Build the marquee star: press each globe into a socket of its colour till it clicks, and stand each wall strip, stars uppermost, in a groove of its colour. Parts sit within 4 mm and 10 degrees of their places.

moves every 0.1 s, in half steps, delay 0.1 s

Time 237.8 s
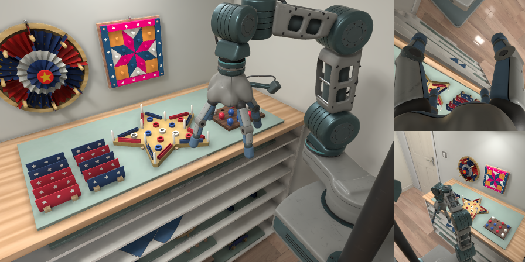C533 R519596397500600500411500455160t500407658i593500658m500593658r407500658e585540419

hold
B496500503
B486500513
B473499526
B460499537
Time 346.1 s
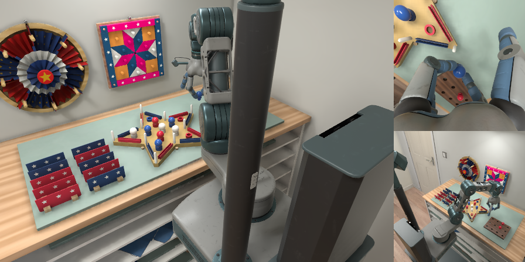C533 R499628520500600500569500572021t500480657i603500653m500520657r395500652e511544452

R402500467499468501500i496500502r504500502
R400500465499468501500r505500503
R402500467499468501500
R402500467501468501500
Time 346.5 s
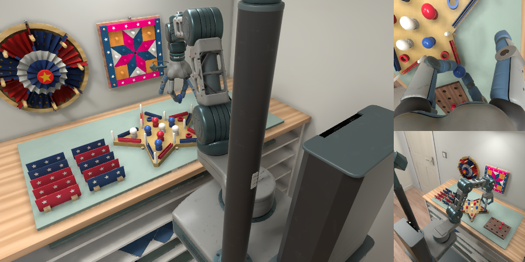C533 R478628513500600500550500586021t500480657i598500656m500520657r399500654e502544448

R405504467501468501500
R407516467500468500500
R415528471499468501500
R440542481499476501500
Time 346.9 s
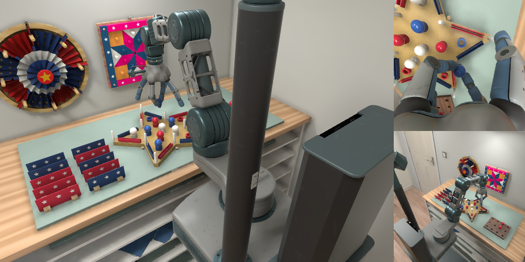C533 R460629507500600500531500595021t500480657i598500656m500520657r402500656e493545446

R470546491500484500500
R490532496
R497512497501498501500
R500500500
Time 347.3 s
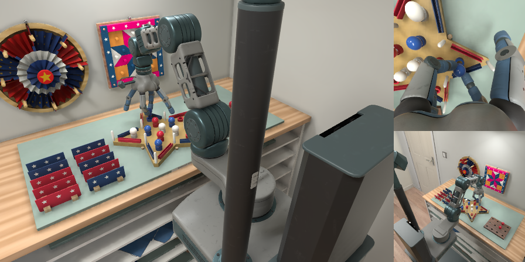C533 R449637503501600499516501599021t500480657i598500656m500520657r402500656e488548448

hold
hold
hold
R501502501
R501508501
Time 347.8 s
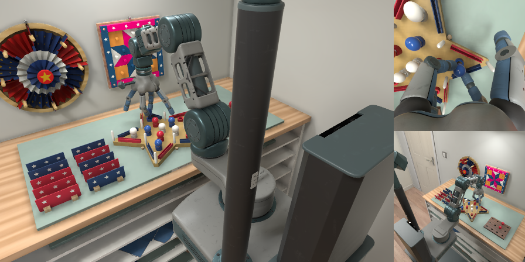C533 R449638503500600500516500599021t500480657i598500656m500520657r402500656e488548448

R501512501
R500512500
R500514500
R500516500
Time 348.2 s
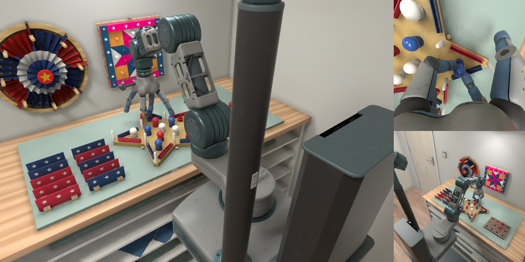C533 R449639503500600500516500599021t500480657i598500656m500520657r402500656e488548448

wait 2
R500502500t500516492m500476486
Rt500505498m500491496
Rt500499500m500501500
Rt500497500m500503500
